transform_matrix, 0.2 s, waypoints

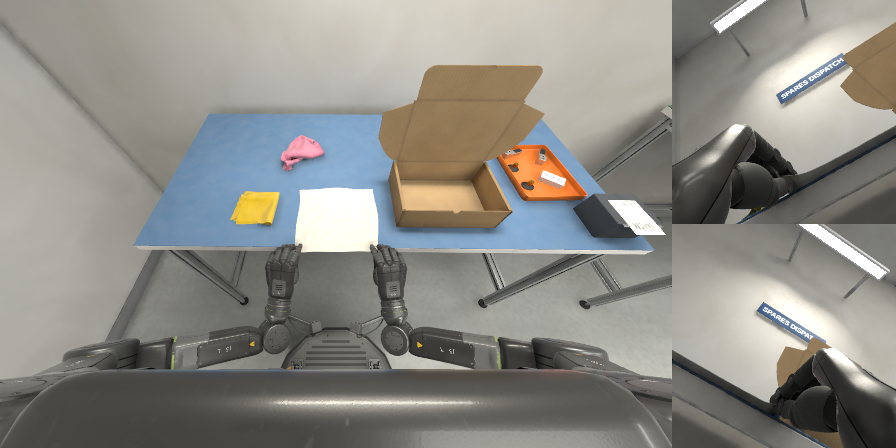R 366 -109 812, 95 14 -26, 27 0 96, 0, tips 14 47 124, 23 51 126, 3 47 126, -13 47 121, -28 49 109. L 370 109 811, 95 -15 -27, -27 0 -96, 0, tips 15 -46 124, 23 -53 126, 4 -44 123, -13 -48 122, -28 -49 109. Base. Head 0 54. Camera 80 0 1375, 55 0 -83, 0 -100 0
right matrix: -0.138 0.266 0.954 0.366 0.990 0.002 0.142 -0.109 0.036 0.964 -0.263 0.812; gripper: 0.000; thumb: 0.014 0.047 0.124; index: 0.023 0.051 0.126; middle: 0.003 0.047 0.126; ring: -0.013 0.047 0.121; little: -0.028 0.049 0.109
left matrix: -0.145 -0.271 0.952 0.370 -0.989 0.000 -0.151 0.109 0.040 -0.963 -0.268 0.811; gripper: 0.000; thumb: 0.015 -0.046 0.124; index: 0.023 -0.053 0.126; middle: 0.004 -0.044 0.123; ring: -0.013 -0.048 0.122; little: -0.028 -0.049 0.109
base: 0.000 0.000 0.000
head: 0.000 0.948

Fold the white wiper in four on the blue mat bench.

right matrix: -0.145 0.307 0.941 0.369 0.989 0.004 0.151 -0.109 0.042 0.952 -0.304 0.820; thumb: 0.021 0.087 0.099; index: 0.017 0.024 0.112; middle: 0.006 0.034 0.118
left matrix: -0.143 -0.308 0.941 0.372 -0.989 0.000 -0.151 0.109 0.046 -0.951 -0.305 0.820; thumb: 0.022 -0.087 0.099; index: 0.018 -0.024 0.112; middle: 0.006 -0.035 0.118; ring: -0.013 -0.047 0.122
head: 0.000 0.946
